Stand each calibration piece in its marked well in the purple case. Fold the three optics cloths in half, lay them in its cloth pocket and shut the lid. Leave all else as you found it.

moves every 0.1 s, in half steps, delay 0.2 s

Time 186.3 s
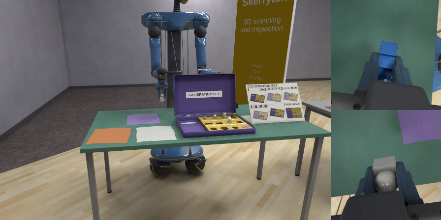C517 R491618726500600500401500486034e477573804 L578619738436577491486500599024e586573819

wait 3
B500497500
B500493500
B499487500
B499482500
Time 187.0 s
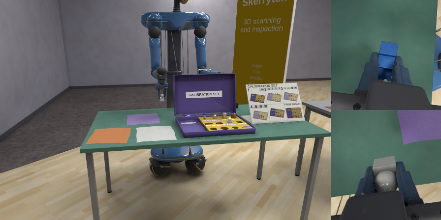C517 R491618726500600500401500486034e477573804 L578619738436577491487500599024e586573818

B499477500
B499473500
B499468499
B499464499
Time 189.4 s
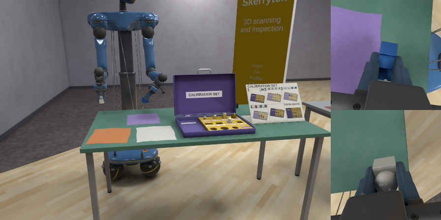C517 R366618714500600500401500487034e352573792 L453619726437577492487500599024e462573806

B499460500
B499463500
B499467500
B499472500
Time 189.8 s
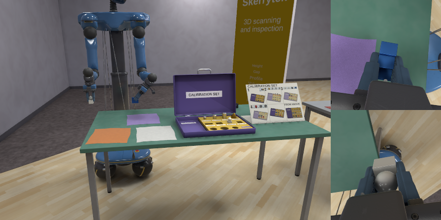C517 R346618713500600500401500487034e333573790 L433619724437577492487500599024e442573804

B499477499
B499482499
B499487500
B500492500
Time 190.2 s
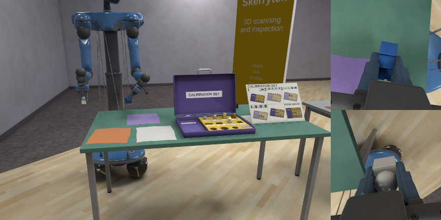C517 R333618711500600500401500487034e319573789 L420619723437577492487500599024e429573802

hold
B500498502
B500495505
B500491507
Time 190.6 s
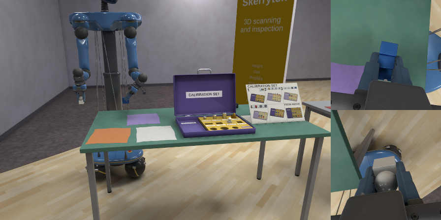C517 R329618711500600500401500487034e316573789 L416619722437577492487500599024e425573802

B500488510
B501484513
B501480516
B501477519
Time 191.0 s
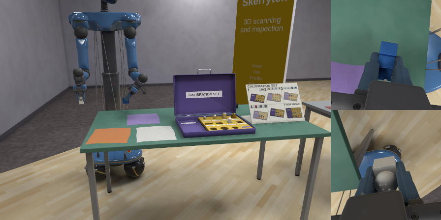C517 R329618710500600500401500485034e313573787 L415619723436577490485500599024e423573803

B501475522
B502472524
B502468527
B502464530
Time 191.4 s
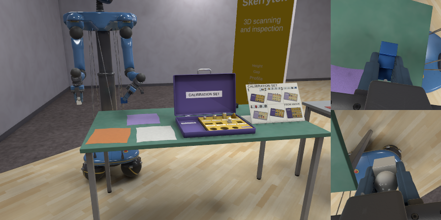C517 R326618706500600500402500479034e306573782 L411619724437577487479500598024e414573804

B502461532
B502459534
B502457537
B503454539
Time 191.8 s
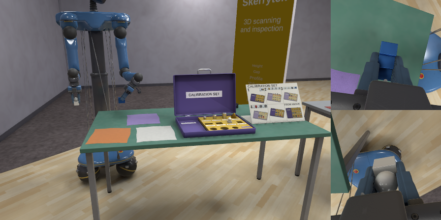C517 R322618700500600500405500470034e295573774 L405619726439577481471500596024e401573806

B504451541
B504448543
B503447545
B504445546
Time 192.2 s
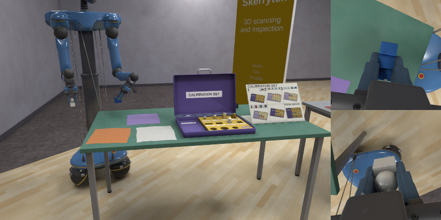C517 R318618691500600500409500459034e282573762 L398619727441577474459500591024e383573806

B504443548
B504441549
B504440551
B505439552
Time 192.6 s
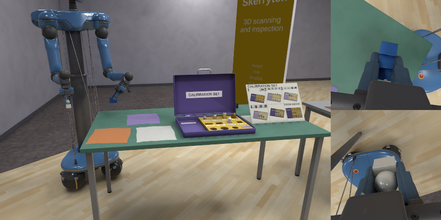C517 R314618680500600500416500446034e269573745 L388619727446577466447500585024e362573804

B505438552
B505436553
B505436554
B505436555
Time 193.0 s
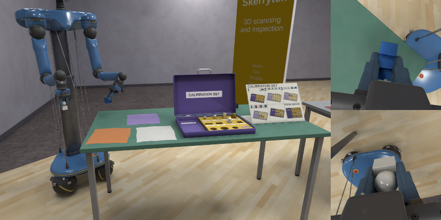C517 R311618668500600500425500433034e257573724 L377619726452577457434500575024e340573797

B505435554
B505434555
B505435555
B505436554
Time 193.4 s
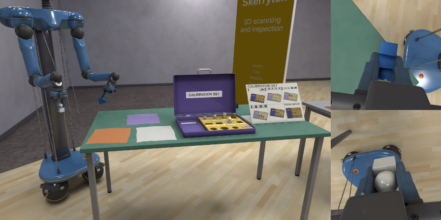C517 R311618654500600500438500422034e248573701 L366619723460577450422500563024e317573787

B505436553
B505437554
B505438553
B505438552
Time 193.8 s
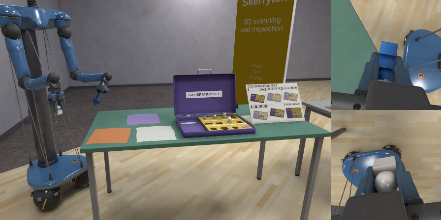C517 R313618641500600500452500412034e243573676 L356619717469577444413500549024e297573772

B505439551
B504441550
B504443548
B504444547
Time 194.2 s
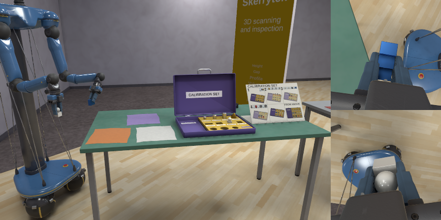C517 R318618628500600500467500406034e243573651 L347619711479577439406500534024e280573755

B504446545
B503448543
B503450542
B503453540
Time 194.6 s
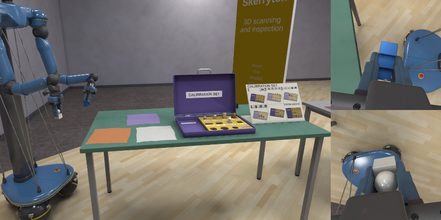C517 R323618618500600500481500402034e246573630 L340619704488577437402500519024e268573738

B503456538
B503458535
B502461533
B502463531
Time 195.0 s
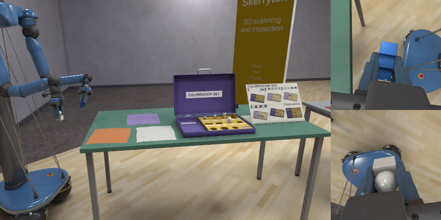C517 R329618610500600500493500400034e251573612 L335619697496577436400500507024e259573722

B502467528
B502470525
B501473522
B501476520
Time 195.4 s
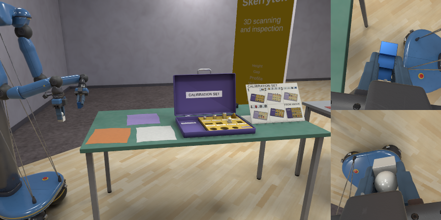C517 R335618604500600500503500400034e256573599 L332619692502577436400500497024e254573709

B501480517
B501483514
B500487511
B500490509
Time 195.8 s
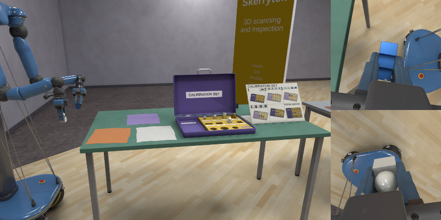C517 R338618600500600500509500400034e260573590 L330619688506577436400500491024e251573700

B500494506
B500497502
B500498501
B500496503
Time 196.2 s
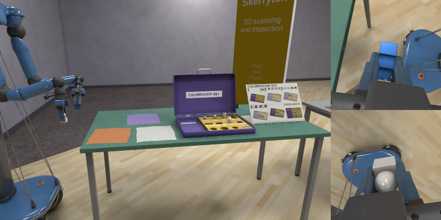C517 R340618599500600500512500401034e262573587 L329619686508577436401500488024e250573697

B500493507
B500489509
B500485512
B500482515
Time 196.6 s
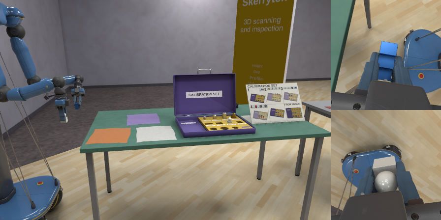C517 R340618599500600500513500401034e263573585 L329619686508577436401500487024e249573695

B500479518
B500475521
B500472523
B500470526
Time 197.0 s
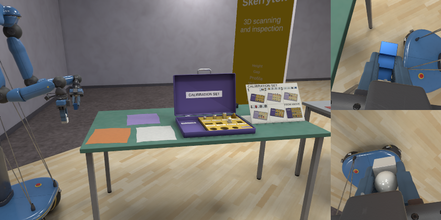C517 R343618597500600500518500402034e266573579 L328619683511577437402500483024e248573688

B500467529
B500464531
B500461533
B500458535
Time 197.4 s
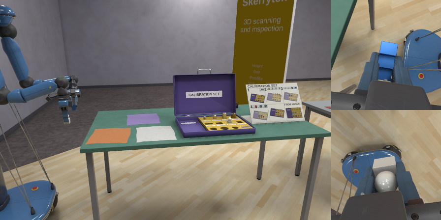C517 R348618593500600500526500403034e272573570 L325619678516577438403500475024e245573677

B500455538
B501453540
B501451542
B501449543
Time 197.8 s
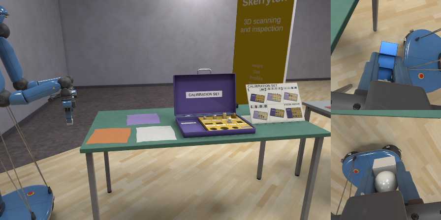C517 R354618589500600500536500407034e282573557 L322619671523577440407500464024e243573661

B501447545
B501445547
B501443549
B501442549
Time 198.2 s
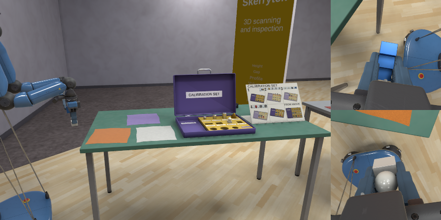C517 R363618584500600500548500412034e296573544 L321619661531577444412500452024e243573641

B502441550
B502440552
B502438553
B501438553
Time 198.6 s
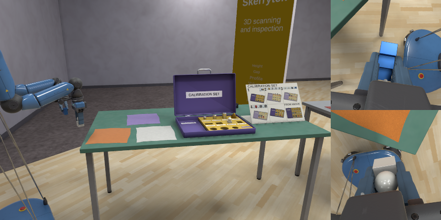C517 R373618581500600500561500421034e313573530 L320619651539577449421500439024e246573619

B501437554
B502437554
B502436554
B502436554
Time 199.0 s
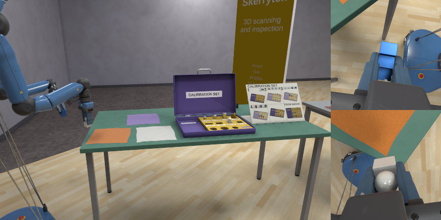C517 R385618580500600500573500432034e334573520 L321619639547577456432500427024e254573595

B501436554
B502437554
B502437554
B502438553
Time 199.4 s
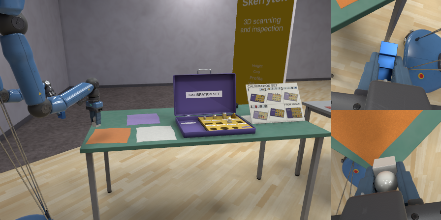C517 R398618580500600500584500445034e358573512 L324619628554577465445500416024e265573573

B501439552
B501440551
B501441550
B501442549
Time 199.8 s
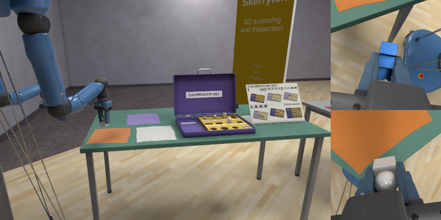C517 R409618582500600500592500460034e381573509 L329619617559577474460500408024e280573554

B501444548
B501446547
B501448545
B501450542
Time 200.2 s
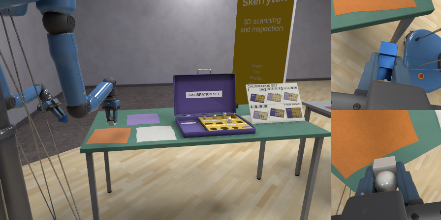C517 R420618586500600500597500475034e403573509 L335619608562577484474500403024e296573538

B501451541
B501454539
B500457537
B500459535
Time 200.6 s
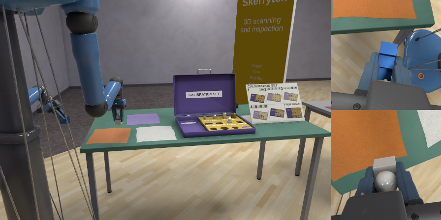C517 R428618591500600500599500488034e422573512 L341619602564577492487500401024e312573527

B500461533
B500465530
B500468527
B500471525
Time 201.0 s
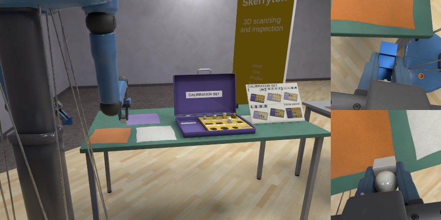C517 R435618595500600500600500499034e437573517 L347619596564577499498500400024e327573519

B500474523
B500477520
B500480517
B500483514
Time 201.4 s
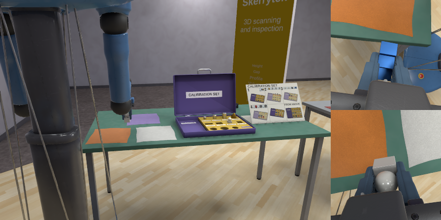C517 R439618599500600500600500507034e448573521 L352619593564577504506500400024e337573514

B500486511
B500490508
B500494506
hold
